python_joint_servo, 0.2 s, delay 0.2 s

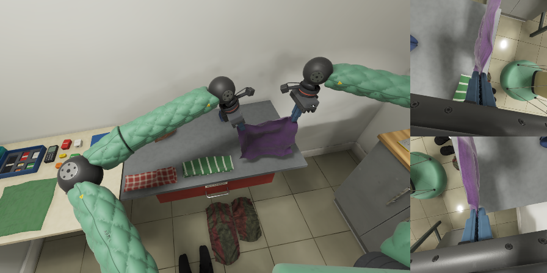R joints 132 63 -113 116 -63 89 -33, 640 -324 1032, 1 13 -99, 99 -11 0, 2. L joints 105 26 -83 105 -68 78 -16, 667 -110 1031, -5 -37 -93, -99 12 0, 2. Torso joints 456. Base. Camera 145 148 1645, 64 -13 -75, -28 -96 -7
right.servo_j([2.303, 1.099, -1.967, 2.025, -1.103, 1.559, -0.573])
right.gripper.move(0.002)
left.servo_j([1.825, 0.459, -1.441, 1.833, -1.182, 1.365, -0.285])
left.gripper.move(0.002)
torso.move(0.456)
base.move(0.000, 0.000, 0.000)

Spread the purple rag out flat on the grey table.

right.servo_j([2.340, 1.142, -1.967, 2.114, -1.088, 1.566, -0.512])
right.gripper.move(0.000)
left.servo_j([1.847, 0.487, -1.444, 1.927, -1.176, 1.345, -0.228])
left.gripper.move(0.000)
